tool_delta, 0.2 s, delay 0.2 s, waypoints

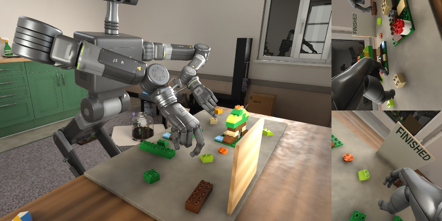R 61 302 568, 0 100 0, 82 0 -57, 41, tips 15 19 124, 24 75 125, 6 75 125, -10 40 66, -21 39 59. L 219 316 934, 67 74 -1, 2 0 100, 25, tips 15 -19 124, 16 -75 125, 6 -44 74, -10 -40 66, -21 -39 59. Base. Camera 1117, 0 31 95, 100 -1 0

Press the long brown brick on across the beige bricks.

R428572495500500497500t500500500i500500500m500500500r500500500l501500500 L489501490500535500501t500500500i500500500m499500500r500499500l500500500 B500500500
